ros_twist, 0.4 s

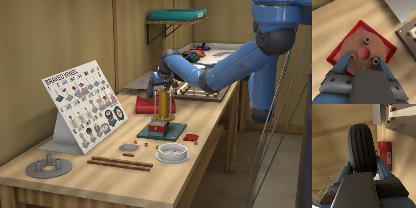R 335 -493 162, 100 5 0, 0 0 -100, 68. L 570 -347 84, 35 -41 -84, -76 -65 0, 80. Camera 179 1456 556, 21 -94 -28, -98 -21 -1

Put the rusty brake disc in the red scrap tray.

right_twist: {linear: {x: 0.000, y: 0.000, z: 0.000}, angular: {x: 0.00, y: 0.00, z: 0.00}}
right_gripper: {position: 0.058}
left_twist: {linear: {x: -0.002, y: -0.004, z: -0.051}, angular: {x: 0.00, y: 0.00, z: 0.00}}
left_gripper: {position: 0.070}
